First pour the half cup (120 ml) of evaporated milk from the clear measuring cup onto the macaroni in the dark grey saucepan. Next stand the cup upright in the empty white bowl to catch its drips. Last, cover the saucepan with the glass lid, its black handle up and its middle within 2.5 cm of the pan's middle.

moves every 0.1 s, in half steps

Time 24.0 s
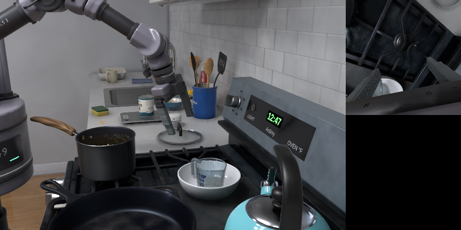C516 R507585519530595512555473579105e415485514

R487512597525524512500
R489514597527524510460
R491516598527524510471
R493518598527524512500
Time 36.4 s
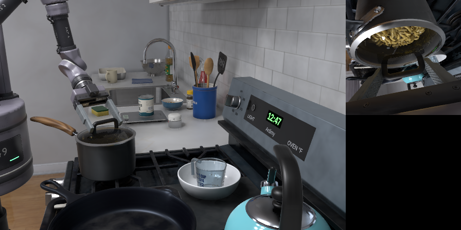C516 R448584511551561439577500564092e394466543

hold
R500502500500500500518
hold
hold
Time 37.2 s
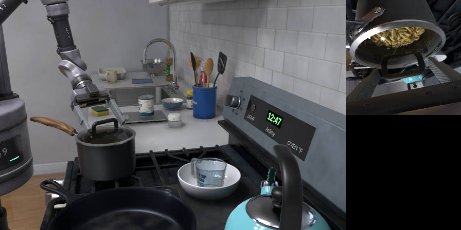C516 R448585511551561439577500564110e394466543

R484476519
R473456530
R469432537
R469416537
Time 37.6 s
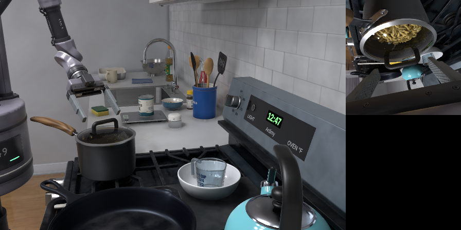C516 R443575518551561439576500564110e384459544

R473412534
R480426524
R489448515
R495470508
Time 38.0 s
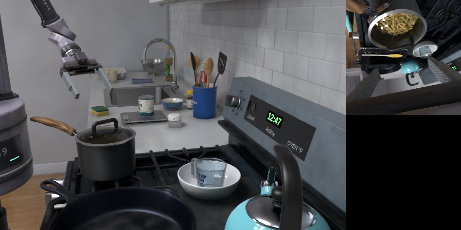C516 R438559523551561440576500565110e369450538

hold
hold
hold
hold
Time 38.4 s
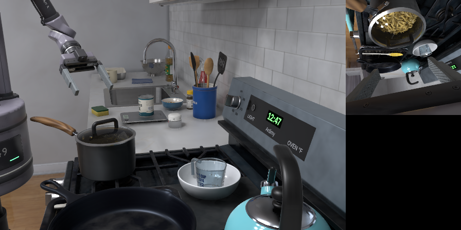C516 R438557524551561439577500564110e368449538

hold
hold
hold
hold
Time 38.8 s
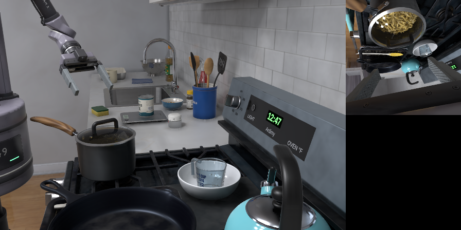C516 R438557524551561439577500564110e368449538

hold
hold
hold
hold
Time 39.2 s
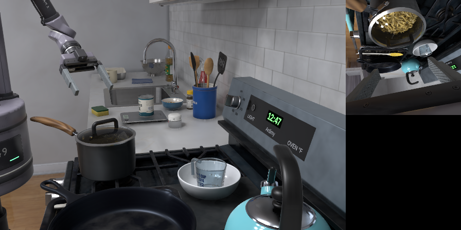C516 R438557524551561439577500564110e368449538

hold
hold
hold
hold
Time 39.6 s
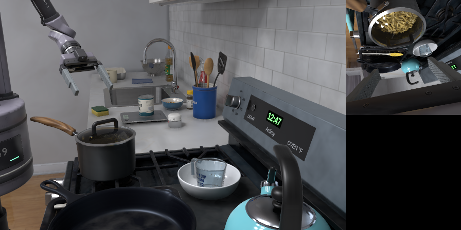C516 R438557524551561439577500564110e368449538

done
